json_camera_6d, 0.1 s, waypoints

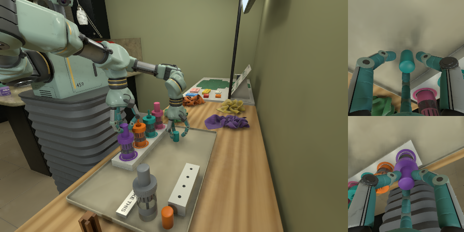R -184 42 597, 1 92 39, -99 7 -14, 24, tips 0 -19 145, 17 10 145, -18 11 145. L 12 86 787, 2 92 39, -63 32 -71, 45, tips 0 31 146, 27 -15 147, -26 -15 147. Base. Camera 431, -2 -92 -39
{"right": {"position": [-0.184, 0.042, 0.597], "rotation": [0.153, 0.383, -0.911, -0.988, 0.072, -0.135], "gripper": 0.024, "thumb": [0.000, -0.019, 0.145], "index": [0.017, 0.010, 0.145], "middle": [-0.018, 0.011, 0.145]}, "left": {"position": [0.012, 0.086, 0.787], "rotation": [0.774, 0.233, -0.589, -0.633, 0.316, -0.707], "gripper": 0.045, "thumb": [0.000, 0.031, 0.146], "index": [0.027, -0.015, 0.147], "middle": [-0.026, -0.015, 0.147]}, "base": [0.000, 0.000, 0.000]}

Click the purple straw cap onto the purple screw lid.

{"right": {"position": [-0.184, 0.042, 0.597], "rotation": [0.142, 0.383, -0.913, -0.990, 0.066, -0.126], "gripper": 0.009, "thumb": [0.000, 0.001, 0.134], "index": [-0.010, -0.005, 0.128], "middle": [0.007, -0.005, 0.129]}, "left": {"position": [0.012, 0.085, 0.787], "rotation": [0.774, 0.233, -0.589, -0.633, 0.316, -0.707], "gripper": 0.045, "thumb": [0.000, 0.030, 0.147], "index": [0.026, -0.016, 0.147], "middle": [-0.026, -0.015, 0.147]}, "base": [0.000, 0.000, 0.000]}
